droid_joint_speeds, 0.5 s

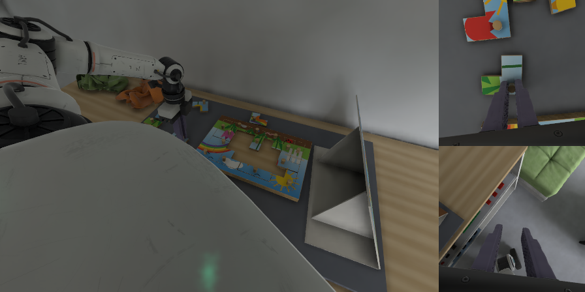R joints 103 63 -74 132 -81 109 98, 361 -271 305, 22 -12 -97, -49 -87 0, 34. L joints 71 94 -97 90 -88 64 117, 315 592 34, 0 0 -100, 85 52 0, 12. Torso joints 380. Base. Head 55 47. Camera 116 65 568, 39 56 -73, 82 -57 0

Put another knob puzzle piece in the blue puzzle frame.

[0.00, 0.00, 0.00, 0.00, 0.00, 0.00, 0.00, 0.73, 0.08, -0.03, 0.22, 0.14, -0.07, 0.30, -0.45, 1.00, 0.000, 0.000, 0.000, 0.000, 0.00, 0.00]
